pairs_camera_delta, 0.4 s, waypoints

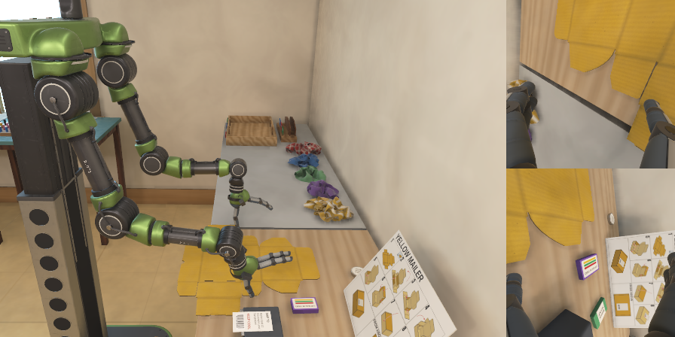R 64 361 1256, 78 41 47, 59 -73 -35, 126, tips 0 -101 128, 12 102 129, -12 102 129. L 5 215 1631, 56 79 26, -82 57 3, 126, tips 0 86 139, 12 -84 141, -12 -84 141. Base. Camera 1739, 3 -92 -39

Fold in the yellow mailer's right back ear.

R: position x=-4 y=-5 z=-6 rotation rx=+8.8 ry=-7.2 rz=-8.1 thumb thumb_x=+0 thumb_y=-2 thumb_z=-1 index index_x=+0 index_y=+0 index_z=+0 middle middle_x=+0 middle_y=+0 middle_z=+0 | L: position x=-85 y=+28 z=-62 rotation rx=-6.0 ry=-18.5 rz=-0.2 grip=-9 thumb thumb_x=+0 thumb_y=-18 thumb_z=+6 index index_x=+0 index_y=+18 index_z=+6 middle middle_x=+0 middle_y=+18 middle_z=+6 | base forward=+0 left=+1 turn_left=+0.0
